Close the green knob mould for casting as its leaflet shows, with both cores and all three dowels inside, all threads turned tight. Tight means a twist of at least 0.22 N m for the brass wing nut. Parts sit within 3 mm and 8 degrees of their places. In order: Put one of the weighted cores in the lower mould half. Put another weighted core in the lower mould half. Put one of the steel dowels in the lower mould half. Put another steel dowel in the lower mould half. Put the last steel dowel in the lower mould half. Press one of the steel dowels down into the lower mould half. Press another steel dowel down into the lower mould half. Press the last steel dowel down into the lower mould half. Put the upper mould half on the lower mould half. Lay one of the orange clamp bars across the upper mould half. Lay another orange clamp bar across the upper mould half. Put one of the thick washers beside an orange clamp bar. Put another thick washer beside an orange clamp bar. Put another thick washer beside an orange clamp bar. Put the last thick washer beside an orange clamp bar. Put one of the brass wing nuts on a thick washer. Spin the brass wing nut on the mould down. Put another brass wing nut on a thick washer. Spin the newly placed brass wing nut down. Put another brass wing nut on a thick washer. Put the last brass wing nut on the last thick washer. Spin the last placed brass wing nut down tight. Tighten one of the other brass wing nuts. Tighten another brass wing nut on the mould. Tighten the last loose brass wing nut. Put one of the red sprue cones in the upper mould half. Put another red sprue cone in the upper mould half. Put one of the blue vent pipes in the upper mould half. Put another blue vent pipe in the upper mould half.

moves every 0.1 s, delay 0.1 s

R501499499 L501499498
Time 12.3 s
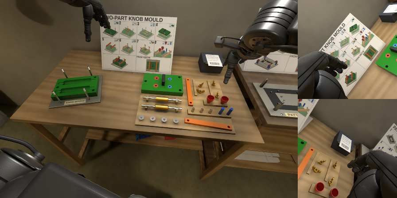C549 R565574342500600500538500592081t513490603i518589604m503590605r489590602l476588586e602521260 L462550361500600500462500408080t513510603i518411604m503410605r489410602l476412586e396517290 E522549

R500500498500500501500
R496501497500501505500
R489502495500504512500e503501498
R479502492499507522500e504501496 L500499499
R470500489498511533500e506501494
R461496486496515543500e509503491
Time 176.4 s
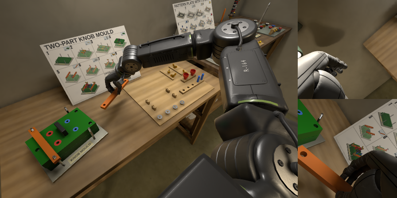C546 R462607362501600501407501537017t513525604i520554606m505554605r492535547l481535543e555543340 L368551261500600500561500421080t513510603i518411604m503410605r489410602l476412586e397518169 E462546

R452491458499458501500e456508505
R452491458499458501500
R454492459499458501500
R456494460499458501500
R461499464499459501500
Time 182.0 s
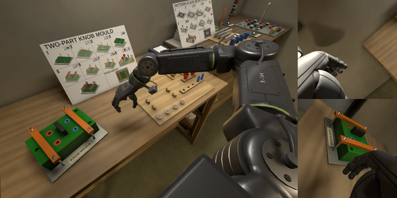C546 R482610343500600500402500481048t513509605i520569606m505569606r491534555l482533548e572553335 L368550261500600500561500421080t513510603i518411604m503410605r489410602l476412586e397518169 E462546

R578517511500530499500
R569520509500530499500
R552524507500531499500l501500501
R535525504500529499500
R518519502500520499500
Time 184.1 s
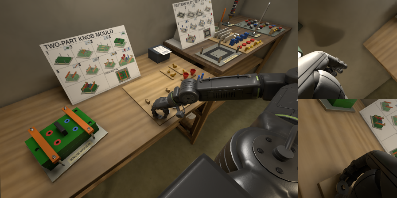C546 R513630347501600500407501538019t513521605i520553606m505553606r491534555l482533550e599559314 L367550261500600500561500421080t513510603i518411604m503410605r489410602l476412586e397518169 E462546

Rt500503499i499497499m500497498
Rt500508498i499496498m500496497r500500498l500500499
Rt501510497i498496497m500495497l500500498
R501491499i499495498r500500497
R500476499l501500498
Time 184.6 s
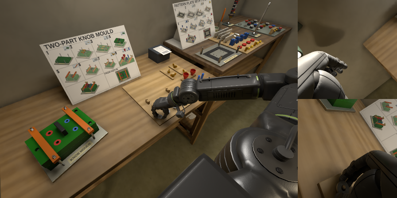C546 R513630347501600500407501537017t513522604i520551605m505552605r491534554l482533548e599559314 L367550261500600500561500421080t513510603i518411604m503410605r489410602l476412586e397518169 E462546

R488462496500499500500r500500498l501500498
R468456492500498501500t500509498r500500498
R446461487500496500500r500500498l500500498
R430472485500496500500e451489549 Le499500501
R421481483500496500500i499496499r500500498l500500498
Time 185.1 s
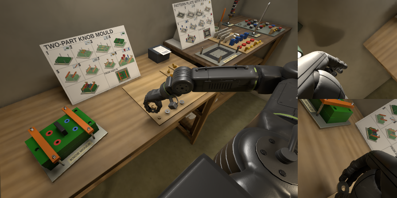C546 R502616345501600500406501535017t513522604i520551605m506552605r492534551l482533546e596558317 L367550261500600500561500421080t513510603i518411604m503410605r489410602l476412586e397518170 E462546

R419486482500496500500
R419488480500496501500
R419489480500496501500r500501498l500501499
R418489480500496501500e417490528
R418489480501496501500e413490519
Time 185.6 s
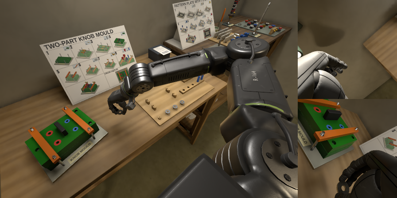C546 R468610338502600500404502530017t513522604i520551606m506552605r492534548l482534544e567553337 L368551261500600500561500421080t513510603i518411604m503410605r489410602l476412586e397518169 E462546

R417489480501495501500e415492511
R418489480501495501500e415493502
R418489481500496501500e418496495
R418489481500496501500e420498488
R418489481500496502500e422500481
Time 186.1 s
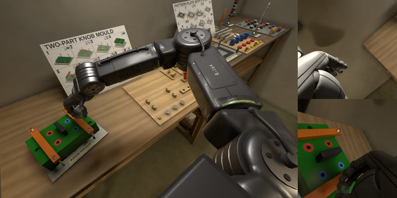C546 R434606330502600500403502523017t513522604i520551606m506552605r492535548l482534543e532549342 L368551261500600500561500421080t513510603i518411604m503410605r489410602l476412586e397518169 E462546

R419489481500496502500e423502474
R422492482500496502500e426506468
R428495484500496501500e433510464
R441504487500496501500e444514465
R459513491500496502500
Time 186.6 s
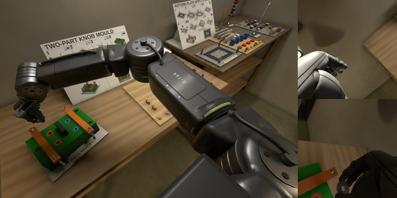C546 R401603323502600500402502517017t513522604i520551606m506552605r492535548l482534543e500550332 L368551261500600500561500421080t513510603i518411604m503410605r489410602l476412586e398518169 E462546

R476516496501497502500
R490512499501498502500
hold
hold
hold
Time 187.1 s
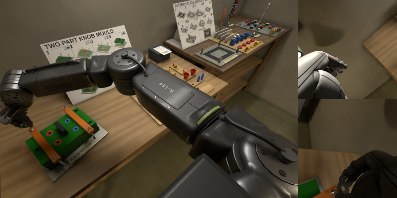C546 R392607321501600500401501514017t513522604i520551606m506552605r492535548l482534543e489554324 L368550261500600500561500421080t513510603i518411604m503410605r489410602l476412586e398518169 E462546

hold
hold
R502500501
hold
R502500501
R502499501
hold
R502499500
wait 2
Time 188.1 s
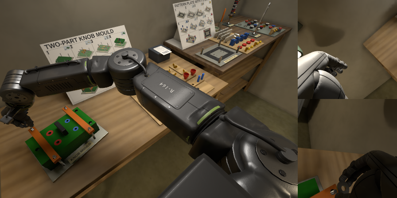C546 R392607321501600500401501514017t513522604i520551606m506552605r492535548l482534543e490554324 L368550261500600500561500421080t513510603i518411604m503410605r489410602l476412586e398518169 E462546

R502501499499500500500
R502503499498500500500
R502506499
R502509499
R502509500
R502509500
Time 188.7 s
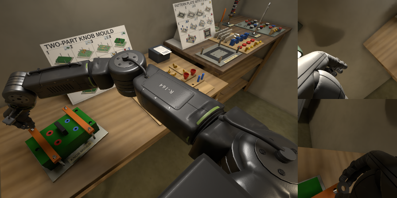C546 R392610321501600499401501514017t513522604i520551606m506552605r492535548l482534543e490556325 L368550261500600500561500421080t513510603i518411604m503410605r489410602l476412586e398518169 E462546

R501506500
R501505499
hold
hold
hold
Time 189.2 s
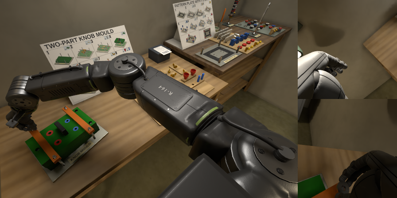C546 R392612321501600499401501514017t513522604i520551606m506552605r492535548l482534543e489558324 L368550261500600500561500421080t513510603i518411604m503410605r489410602l476412586e398518169 E462546

R502499500
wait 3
R502500500
R502502500
hold
hold
Rt502509498r500501499l500501499
R502500499
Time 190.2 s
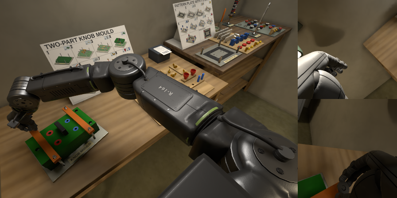C546 R392613321501600499401501514017t513522604i520551606m506552605r492535548l482534543e489558324 L368550261500600500561500421080t513510603i518411604m503410605r489410602l476412586e398518169 E462546

hold
hold
hold
Rt500507499i499496499m499496499
R501499500500499500500t500502500i500499500m500499500
Rt500499500i500501500m500501500
